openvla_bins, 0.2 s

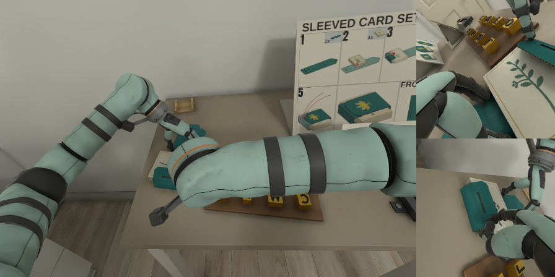R -26 125 449, 16 75 65, -36 -57 74, 0, tips 28 66 80, 24 95 99, 5 34 54. L -69 32 586, 11 78 61, -97 -4 22, 55, tips 13 -5 105, 18 -73 105, 4 -73 106. Base. Head 22 30. Camera 441, -10 -70 -70

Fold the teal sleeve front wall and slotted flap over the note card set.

131 123 135 124 124 129 0 128 128 128 128 128 129 128 128 128 128 128 128 128 128 128 168 127 128 127 128 128 128 128 128 128 128 128 128 128 128
